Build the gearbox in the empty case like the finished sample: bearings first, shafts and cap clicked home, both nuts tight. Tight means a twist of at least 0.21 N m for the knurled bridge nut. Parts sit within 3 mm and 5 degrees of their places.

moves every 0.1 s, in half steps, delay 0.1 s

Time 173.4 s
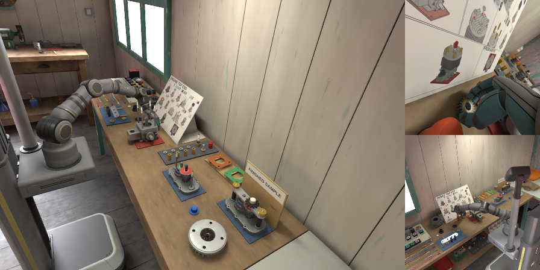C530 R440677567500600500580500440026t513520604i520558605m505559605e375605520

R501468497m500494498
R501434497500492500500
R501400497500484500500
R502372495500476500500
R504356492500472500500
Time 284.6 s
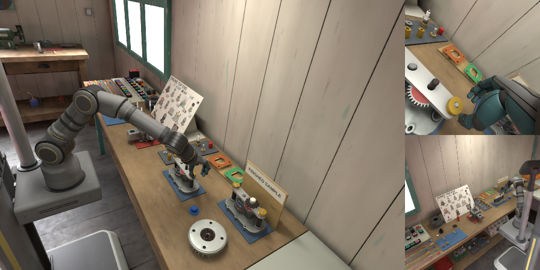C530 R509653432500600500586500551031t513517604i520561605m506561605e416579429

R459498560
R438500547
R437500513501496502500t508503501
R476500458500484500500t507506501
R524500427501470502500t502502500
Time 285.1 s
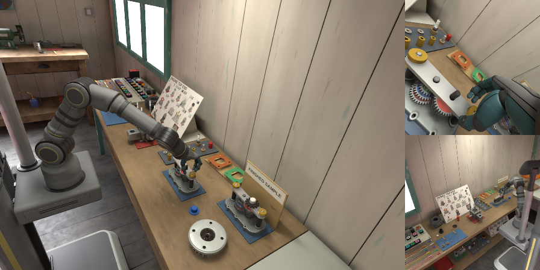C530 R500653438500600500585500552033t512516604i520561605m506561605e409574431

R560500454500460500500e573552477
R561500498500456500500t499500500
R513500546500454500500i499496500
R460500564500452500500i500499500
R433500527500452500500
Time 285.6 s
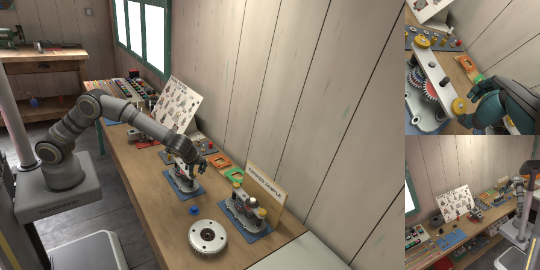C530 R505653436500600500563500577034t507515604i520561605m506562605e418581428

R438500489500452500500t507503500
R486500469500454500500
R528500479500456500500
R539502496501468502500t500501500
Rt499500500
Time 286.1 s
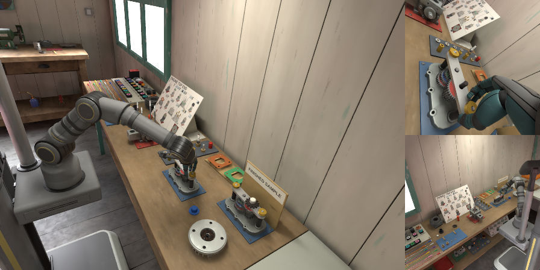C530 R502653435500600500534500594032t513517604i520561605m506562605e422585424

hold
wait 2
Rt500502500i500498500m500498500
Rt500505500i500496500m500496500
Rm500496500
Rt500504500i500496500m500496500
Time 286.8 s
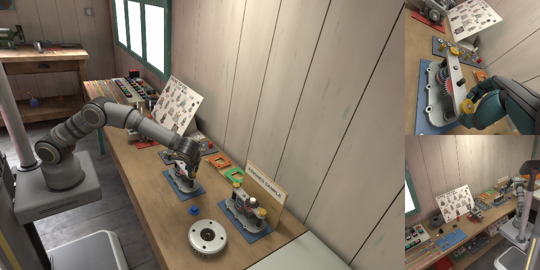C530 R503653435500600500533500595026t513520604i520559605m506559605e423587424

Rt500499500i500496500m500496500
Ri500496500m500495500
Rt501506499i500499500m500498500
Rt502520494i499494498m499494497
Rt503531489i498489496m499489495
Rt503531487i498486495m499487494
R501500502500502500500t504531487i498485495m500485494
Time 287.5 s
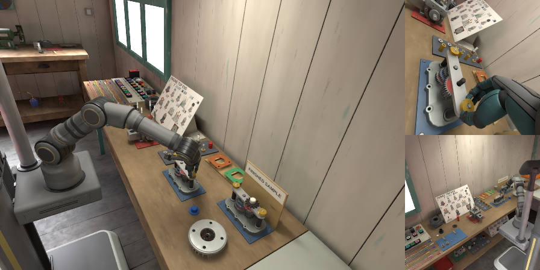C530 R503653435500600500533500595019t512523604i520555605m505555605e423587424

R501500502500516500500i498484495
R501500502500532500500t505527489i498486495m500487494
R501500502500544500500t504523491i498489496m499489495
R500500500500548500500t505522492i498490497m499490496
R500498500500550500500t507526490i498489496m499488495
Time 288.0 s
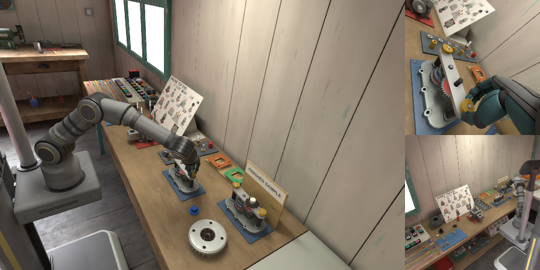C530 R503653435500600500549500587019t509523604i520554605m506555605e421583425

R502498499500550500500t508529488i498488496m499487494
R502500499500550500500t508532486i497486495m498485493
R504500499500550500500m498484493
R504498499499550498500i498488496
R505498496499550498500t507530487
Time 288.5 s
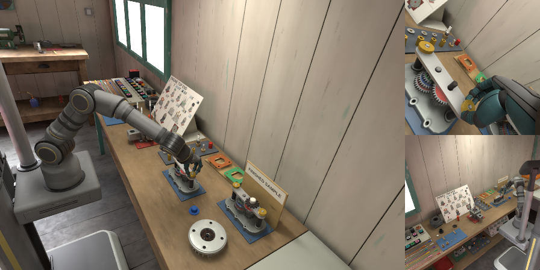C530 R503653435500600501579500561018t511524604i520553604m504556605e413577429

R505498496500550500500
R505498496500548500500
R503498497500540500500
R502498495499530498500
R504498494498522501500
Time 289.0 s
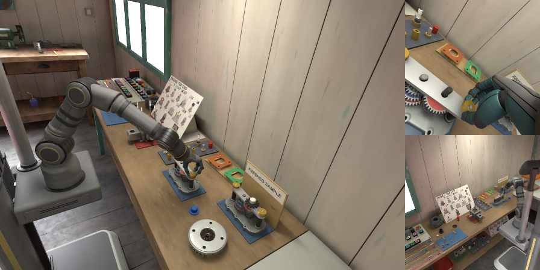C530 R503653436500600501594499535017t510524604i521551604m505556605e409574433

R504498494498520501500t510531486m500483492
R504498494498518501500
R500500500502494499500
hold
hold
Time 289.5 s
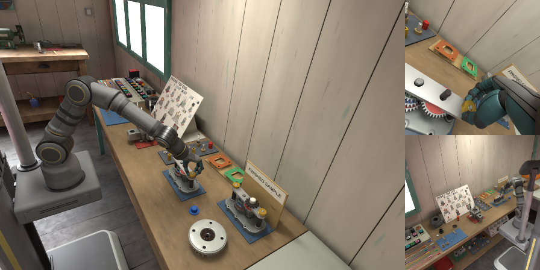C530 R503653436500600501596500529017t510524604i521551604m506556605e408573435

hold
hold
R502500499500510500500t511531486i497489496
R502500499500518500500
R502500499500524500500
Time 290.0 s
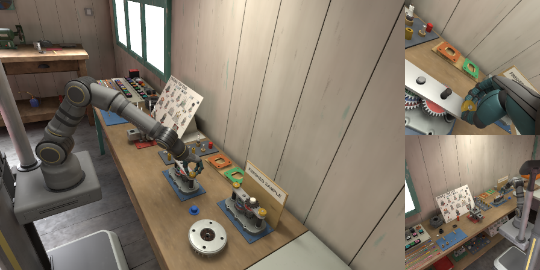C530 R503653436500600501595499530017t511524604i520551604m506556605e408574434

R501500497500524500500
R501500497498524501500
R500500500500494500500
hold
hold
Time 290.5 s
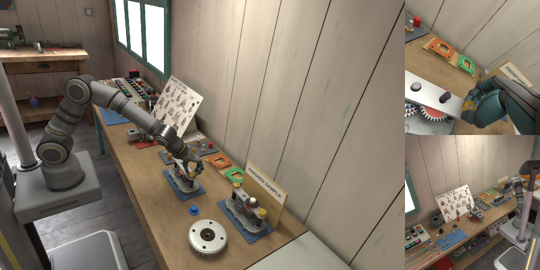C530 R503653436500600501598500522017t512524604i520551604m506557605e407573436

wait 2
R502498499t505516495i499494498m499490496
Rt500499500i500499500m500499500
R502494499i500501500m500501500
R500490500t500499500i500502500m500502500
R500480500t501499500i500502500m500502500
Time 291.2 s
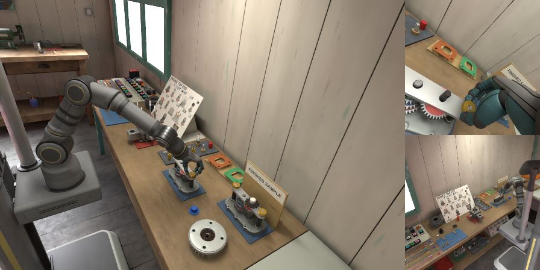C530 R503653436500600501597499525022t512521604i521553605m506558606e408573435

R500472500t501498500i500503500m500502500
R500468500t501492500i500509500m500507500
R500468500t500488500i500515501m500512500
R500476500t500484500i500518501m500516500
Rt500483500i499518500m499517500
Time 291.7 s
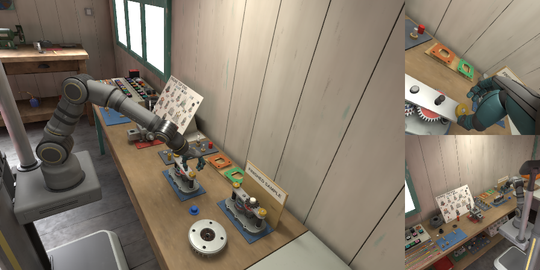C530 R503647436501600501597499525047t513510605i521568606m506570606e405572435

Rm499511500
Rm500505500
hold
Ri500501500
hold
R502500499
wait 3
Ri500501500m500499499
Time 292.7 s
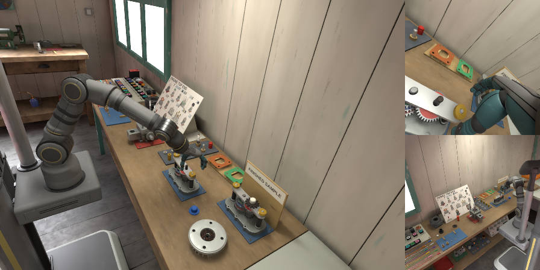C530 R503646436500600501597499525070t513498604i520580605m506581606e405572435

Rt500498500i498503500m499487497
Rt500495500i496506500m498468486
Rt500493499i494507499m499460467
Rt500494499m501471463
Ri497502499m501487476
Rm501497491
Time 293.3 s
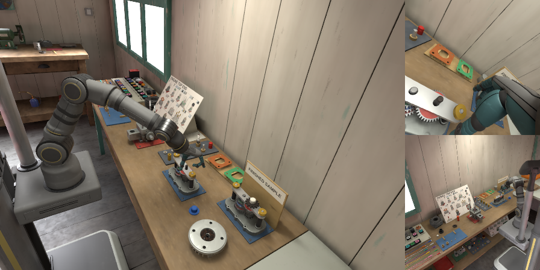C530 R503646436500600501597499525060t513491604i514588604m505538571e405572435

Rm500499495
Rm500500495
R495494508t500505501i499495501
R484482521t500509500i499489495
R467470544t500511495i500488491
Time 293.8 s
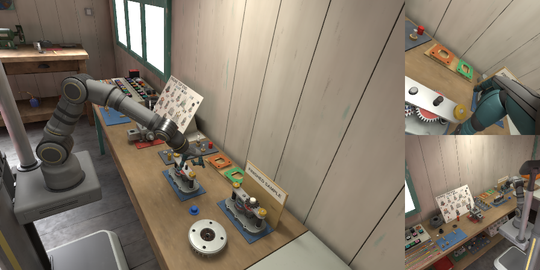C530 R503646436500600501597499525058t513491604i513586605m505537563e405572435

R447462569500502500500t500513488i500491488
R431460590t500511487i501492489
R423460602t501511491i501490494
R420464605501502502500t501511496i501490498
R420464607501504502500t500504500i500497499
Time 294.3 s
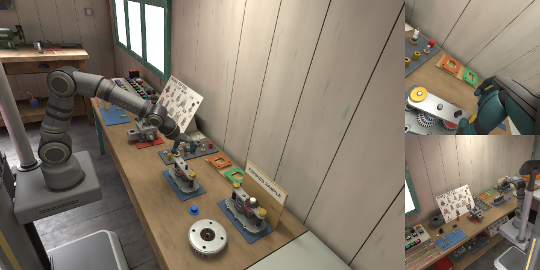C530 R492639450501600501597499524030t513510592i513567592m505537562e393567437

R418466607t500502499i500498500
R418466607498504501500t500502500i500498500
R420466605t500503499
R420466605500504500500
R420464605t500504499i501494498m500500499
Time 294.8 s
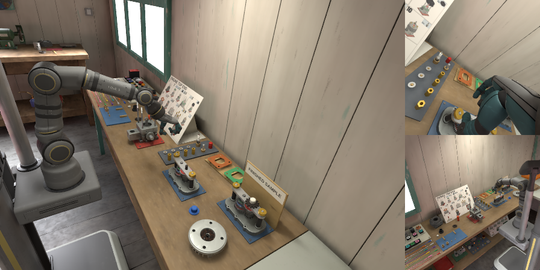C530 R474631474501600500598499522020t514516591i514561592m505537562e381564433

R418466607501504502500t500501500i500500499m500500501
R420464607i500501500m500500501
R420466607501504502500
R420466605
R418466605500504500500
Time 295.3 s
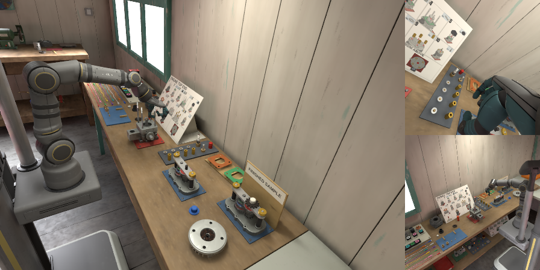C530 R456623499500600500598500519018t513518591i514560591m505537563e378564434

R420466605
R420468607
R420468607501502502500
R420466607501504502500
R420468605
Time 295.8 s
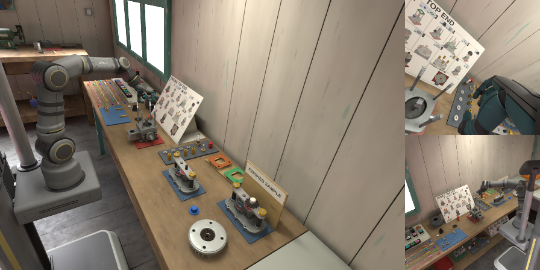C530 R438616522500600500599500517018t513518591i514560591m505537563e381566445

R420472605500502500500
R428482593
R444494574
R464502547
hold
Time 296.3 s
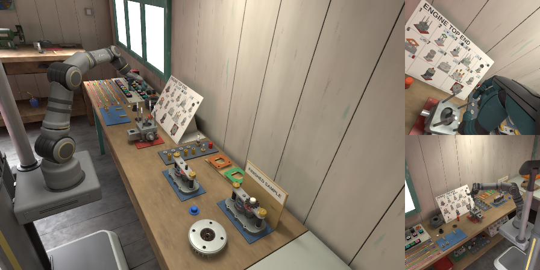C530 R424612541500600500599500515018t513518591i514560591m505537563e383570457

hold
hold
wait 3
R503498497
hold
hold
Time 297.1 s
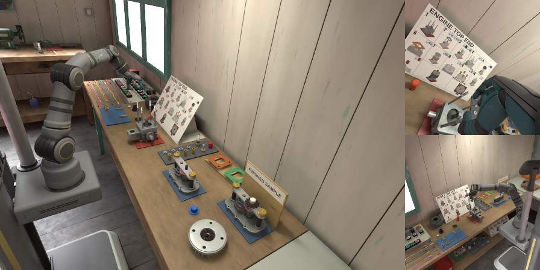C530 R422612544500600500599500516018t513518591i514560591m505537563e383571460

hold
B500501500
B501507500
B504520500
R501500502 B506535501
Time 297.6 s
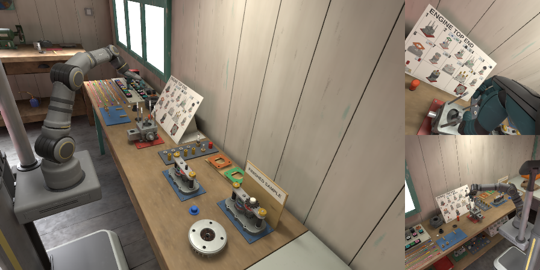C530 R421612545500600500599500516018t513518591i514560591m505537563e383571461

B508548501
B510556501
B511562501
B511563501
B510560501
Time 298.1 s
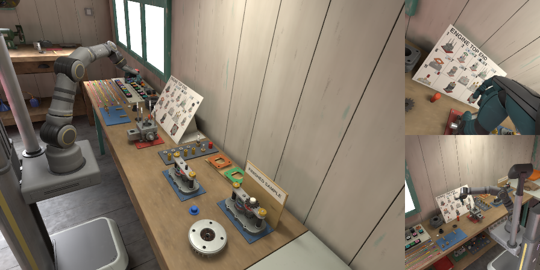C530 R410612574500600500599500516018t513518591i514560591m505537563e371571489

B509552501
B507542500
B505529500
B503514500
hold
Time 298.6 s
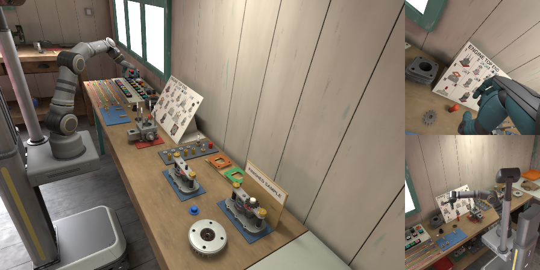C530 R402612592500600500599500516018t513518591i514560591m505537563e364571507

hold
hold
hold
hold
hold
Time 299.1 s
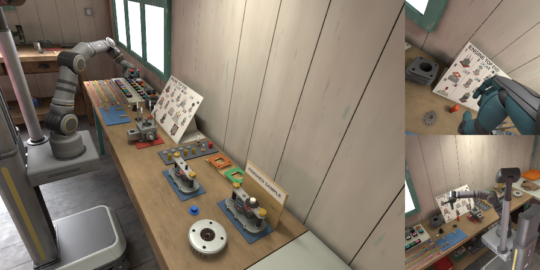C530 R402612592500600500599500516018t513518591i514560591m505537563e364571507

R504516499
R506538500
R511568500
R513590501
R516608503
R516616503
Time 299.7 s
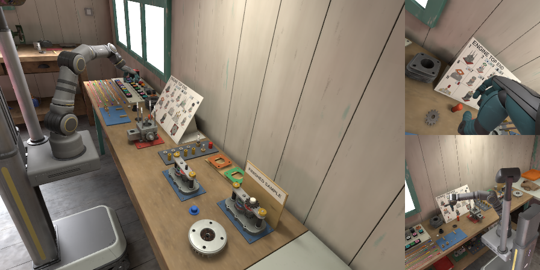C530 R404624592500600500599500516018t513518591i514560591m505537563e365572508

R516618503
R516618503500502500500
R516620503
R518620502
R515616501
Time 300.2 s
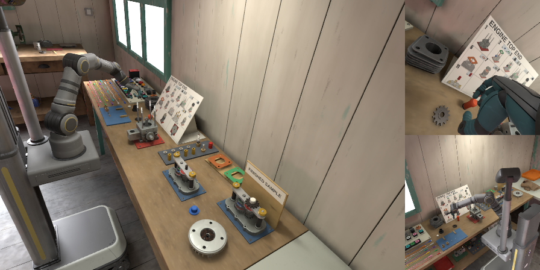C530 R407650593500600500599500515018t513518591i514560591m505537563e367576515

R515608501
R511586500
R509564501
R506536500
hold
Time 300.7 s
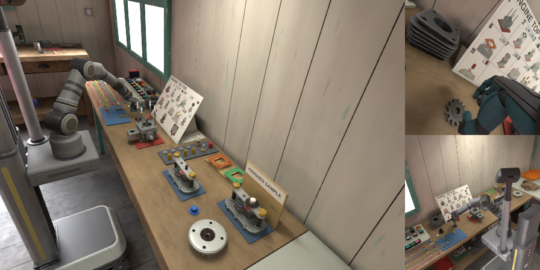C530 R409669593500600500599500515018t513518591i514560591m505537563e369582522

hold
hold
R501512497501500502500
R501526497
R501540497
